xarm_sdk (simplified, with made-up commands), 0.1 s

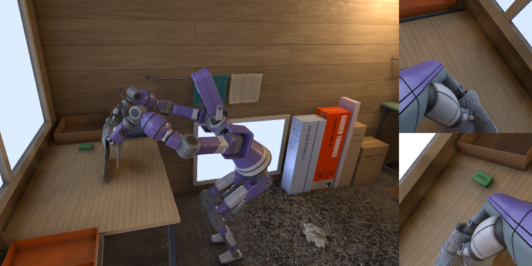R 743 -93 249, 46 70 -54, 46 -71 -54, 0, tips 14 39 125, 22 51 126, 3 52 126, -13 46 122. L 744 116 249, 46 -71 -54, -46 -71 54, 0, tips 16 -41 124, 23 -55 127, 2 -50 126, -13 -47 121. Base. Camera 655 1433 837, -26 -88 -40, -96 27 2
right.set_servo_cartesian([743.1, -93.2, 249.4, -135.0, -40.5, -0.3])
right.set_gripper_position(0)
right.move_thumb(14.1, 38.9, 125.2)
right.move_index(21.9, 51.2, 126.0)
right.move_middle(2.6, 51.6, 126.0)
right.move_ring(-13.0, 46.5, 121.8)
left.set_servo_cartesian([743.6, 116.2, 248.7, 135.0, -40.4, 0.1])
left.set_gripper_position(0)
left.move_thumb(15.5, -41.3, 124.4)
left.move_index(22.6, -55.2, 127.1)
left.move_middle(1.7, -49.9, 125.6)
left.move_ring(-12.8, -47.3, 121.2)
base.move(0.0, 0.0, 0.0)

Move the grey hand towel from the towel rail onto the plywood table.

right.set_servo_cartesian([735.0, -93.0, 239.2, -135.0, -39.5, -0.3])
right.move_thumb(19.2, 76.0, 106.5)
right.move_index(18.3, 28.4, 115.2)
right.move_middle(4.7, 40.5, 120.1)
right.move_ring(-12.9, 46.4, 121.8)
left.set_servo_cartesian([735.4, 116.4, 238.6, 135.0, -39.4, 0.1])
left.move_thumb(19.9, -75.2, 106.3)
left.move_index(18.2, -27.6, 113.9)
left.move_middle(4.5, -40.5, 119.5)
left.move_ring(-12.8, -47.1, 121.1)
base.move(0.0, -0.1, 0.0)
